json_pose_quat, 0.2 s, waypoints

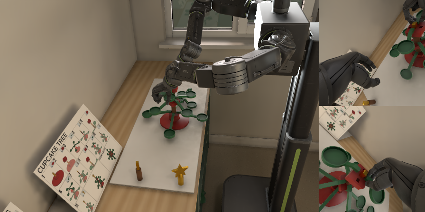R 506 -24 253, 1 -11 -99, 100 2 1, 7, tips 13 29 104, 20 49 105, 6 48 105, -9 36 47, -18 35 42. L 505 219 294, 0 0 -100, -94 34 0, 28, tips 13 -19 104, 19 -59 106, 5 -59 105, -8 -33 56, -18 -33 50. Base. Camera 249 1221 991, 22 -79 -57, -97 -21 -8
{"right": {"position": [0.506, -0.024, 0.253], "rotation": [0.043, 0.701, 0.711, -0.033], "gripper": 0.007, "thumb": [0.013, 0.029, 0.104], "index": [0.020, 0.049, 0.105], "middle": [0.006, 0.048, 0.105], "ring": [-0.009, 0.036, 0.047], "little": [-0.018, 0.035, 0.042]}, "left": {"position": [0.505, 0.219, 0.294], "rotation": [0.000, 0.574, -0.819, 0.000], "gripper": 0.028, "thumb": [0.013, -0.019, 0.104], "index": [0.019, -0.059, 0.106], "middle": [0.005, -0.059, 0.105], "ring": [-0.008, -0.033, 0.056], "little": [-0.018, -0.033, 0.050]}, "base": [0.000, 0.000, 0.000]}

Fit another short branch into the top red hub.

{"right": {"position": [0.506, -0.025, 0.254], "gripper": 0.000, "thumb": [0.013, 0.036, 0.102], "index": [0.020, 0.045, 0.104], "middle": [0.005, 0.044, 0.103]}, "left": {"gripper": 0.027, "middle": [0.005, -0.058, 0.105]}}
